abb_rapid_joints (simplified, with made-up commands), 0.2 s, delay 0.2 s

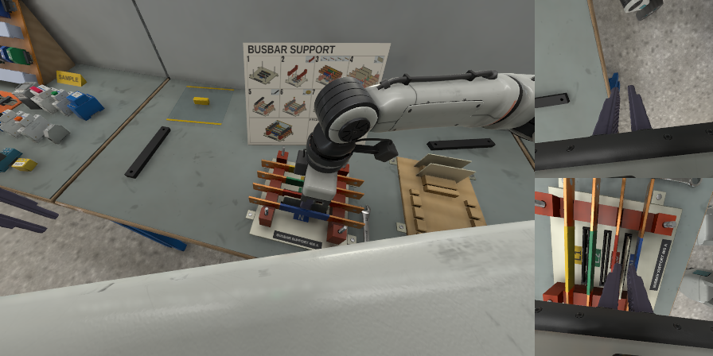R joints 83 41 -88 131 85 -92 22, 315 -131 63, 0 0 -100, -92 38 0, 13. L joints 128 92 -116 128 -83 101 -76, 310 390 141, 0 0 -100, -92 39 0, 16. Torso joints 327. Base. Camera 138 -10 473, 52 -7 -85, -14 -99 0
T_ROB_R: MoveAbsJ [83.3,41.2,-87.9,131.3,84.8,-91.7,22.4], v10, fine, tool0;
T_ROB_R: g_MoveTo 12.7;
T_ROB_L: MoveAbsJ [128.4,91.7,-115.7,127.8,-83.0,100.6,-75.7], v10, fine, tool0;
T_ROB_L: g_MoveTo 15.6;
Set_torso [326.8];
Set_base [0.0,0.0,0.0];

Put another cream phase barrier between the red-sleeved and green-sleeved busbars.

T_ROB_R: MoveAbsJ [85.1,41.3,-86.1,131.6,87.7,-93.0,22.4], v100, fine, tool0;
Set_base [-0.1,-0.1,0.0];
